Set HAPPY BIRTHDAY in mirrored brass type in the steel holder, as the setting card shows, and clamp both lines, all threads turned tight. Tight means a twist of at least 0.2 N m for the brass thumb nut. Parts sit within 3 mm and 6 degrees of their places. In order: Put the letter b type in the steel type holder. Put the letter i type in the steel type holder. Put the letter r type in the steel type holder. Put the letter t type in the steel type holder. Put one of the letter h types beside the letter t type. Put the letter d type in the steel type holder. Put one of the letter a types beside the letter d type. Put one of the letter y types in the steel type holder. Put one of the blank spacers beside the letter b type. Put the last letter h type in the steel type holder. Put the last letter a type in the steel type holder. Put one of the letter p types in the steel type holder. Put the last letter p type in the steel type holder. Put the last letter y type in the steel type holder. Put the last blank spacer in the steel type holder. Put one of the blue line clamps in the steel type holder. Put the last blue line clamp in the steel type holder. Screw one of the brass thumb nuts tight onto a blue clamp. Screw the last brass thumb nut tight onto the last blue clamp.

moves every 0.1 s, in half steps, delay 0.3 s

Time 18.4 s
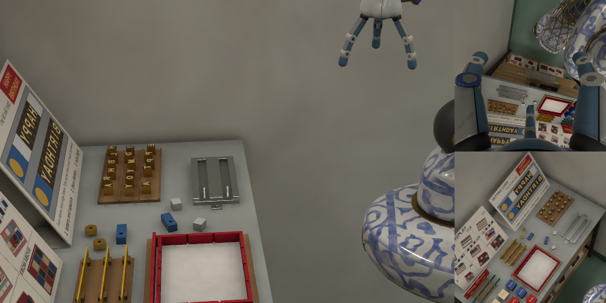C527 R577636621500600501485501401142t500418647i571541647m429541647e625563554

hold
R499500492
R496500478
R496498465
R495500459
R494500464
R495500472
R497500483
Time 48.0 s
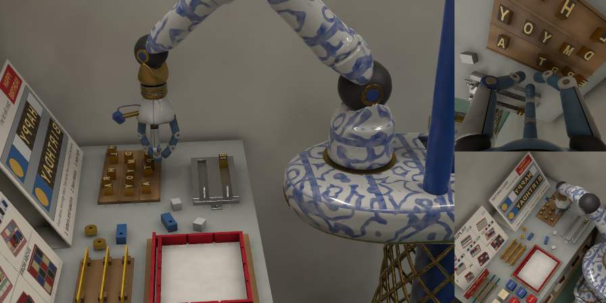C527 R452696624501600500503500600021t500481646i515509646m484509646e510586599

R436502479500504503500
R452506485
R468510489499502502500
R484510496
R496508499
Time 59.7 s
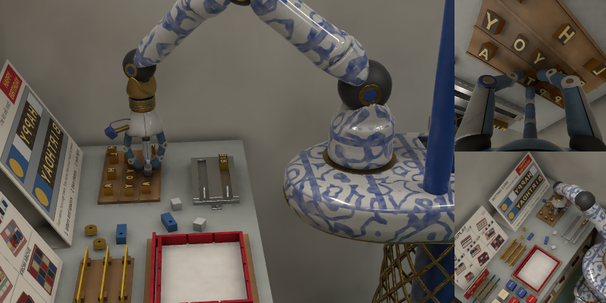C527 R450706628500600499481501598027t500478646i518511646m482511647e507590604

Rt500504500
Rt500504500i496498500m504498500
Rt500504500i501500500m500501500
Rt500502500
Rt500502499i495497498m505497498
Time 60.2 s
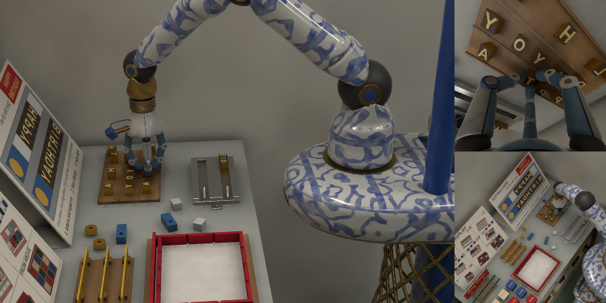C527 R450706628500600499481501598020t500482646i517510647m485508647e507590604

Rt500504497i490494495m510494495
Rt500507496i487493494m512493494
hold
Rm510495495
hold
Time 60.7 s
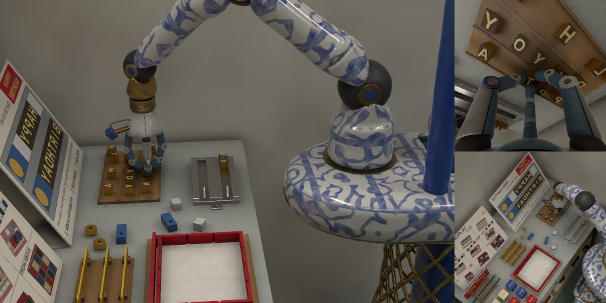C527 R450706628500600499481501598018t500484646i516508646m486508646e507590604

hold
R502484501
R504466501
R516456499500502500500
R531456498
R556470498500504500500
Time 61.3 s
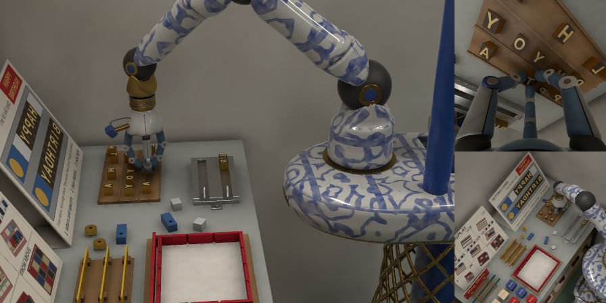C527 R450701628500600499481501598017t500484646i516508646m486507646e509588604

R580490498500508497500
R594500496500508497500
R600502495500508500500
R601502496498508499500
R596502497500508497500
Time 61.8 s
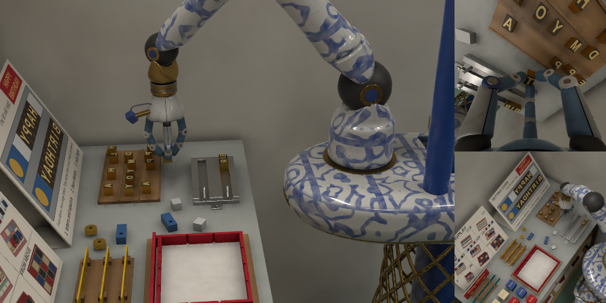C527 R470696627499600500487500599017t500484646i516508646m486507646e521577603

R581504497500508497500m511496495
R568508497500506497500
R547514499
R527518500501502498500
R513516499
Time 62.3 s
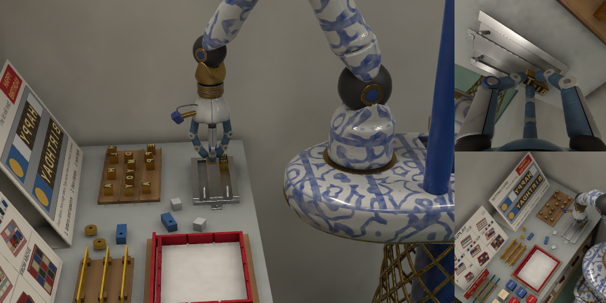C527 R493698626500600499493501600017t500484646i516508646m487508646e535569604

R506512499
R500506500
hold
hold
R500500500
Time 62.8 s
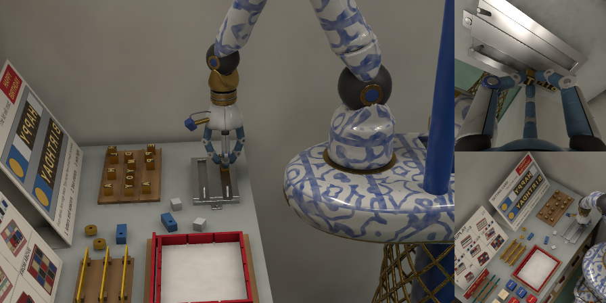C527 R496701626500600500494500600017t500484646i516508646m487508646e534570605

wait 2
R500506500500508500500
R500512500500516500500
R500514500500512500500
R500512500
R500510500
